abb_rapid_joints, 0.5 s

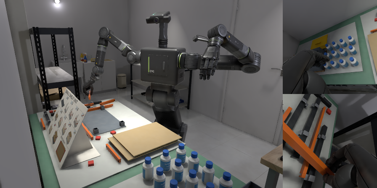R joints 7 125 -76 123 12 -28 121, 137 -601 109, -22 -7 -97, 72 -69 -11, 6, tips 15 37 125, 24 57 125, 6 57 125, -9 41 57, -20 38 54. L joints 93 95 -52 131 95 -92 37, 296 369 407, 0 0 -100, -100 0 0, 96, tips 15 12 123, 21 -106 124, 4 -106 125, -13 -107 122, -28 -104 102. Torso joints 387. Base. Camera 1245 567 598, -82 -49 -30, -51 86 0
T_ROB_R: MoveAbsJ [7.0,124.8,-75.6,123.4,11.7,-27.5,121.0], vmax, fine, tool0;
T_ROB_R: g_MoveTo 5.7;
T_ROB_R: Set_thumb [15.0,36.7,124.5];
T_ROB_R: Set_index [23.7,57.5,125.2];
T_ROB_R: Set_middle [6.4,57.3,125.1];
T_ROB_R: Set_ring [-9.4,40.7,57.5];
T_ROB_R: Set_little [-20.4,38.1,54.2];
T_ROB_L: MoveAbsJ [93.2,94.8,-51.6,130.8,95.0,-91.7,36.7], vmax, fine, tool0;
T_ROB_L: g_MoveTo 96.0;
T_ROB_L: Set_thumb [15.1,12.0,123.1];
T_ROB_L: Set_index [21.1,-105.7,124.2];
T_ROB_L: Set_middle [4.0,-106.2,125.3];
T_ROB_L: Set_ring [-12.5,-106.9,121.5];
T_ROB_L: Set_little [-28.1,-104.4,102.2];
Set_torso [387.2];
Set_base [0.0,0.0,0.0];

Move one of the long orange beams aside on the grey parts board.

T_ROB_R: MoveAbsJ [22.5,128.9,-86.6,125.9,-12.4,-10.7,110.9], vmax, fine, tool0;
T_ROB_R: g_MoveTo 0.0;
T_ROB_R: Set_thumb [17.0,57.4,116.6];
T_ROB_R: Set_index [21.8,47.6,121.5];
T_ROB_R: Set_middle [5.6,47.5,120.4];
T_ROB_R: Set_ring [-9.6,40.8,57.0];
T_ROB_R: Set_little [-20.1,38.7,54.3];
T_ROB_L: MoveAbsJ [93.2,94.7,-51.6,130.8,95.0,-91.7,36.7], vmax, fine, tool0;
Set_base [0.0,-0.1,0.0];
